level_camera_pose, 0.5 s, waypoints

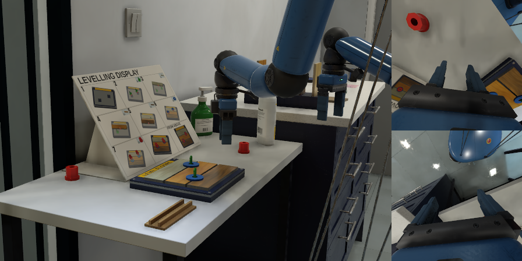R 416 265 1505, 0 100 0, -67 0 -74, 94. L 95 337 1460, 0 100 -1, 7 -1 -100, 47. Base. Camera 1290, 0 21 98, 100 -2 0
R604566626500600500433500426094 L524584615500600499507499400047 B500500500

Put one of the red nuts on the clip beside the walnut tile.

L540587641500600500538500407047
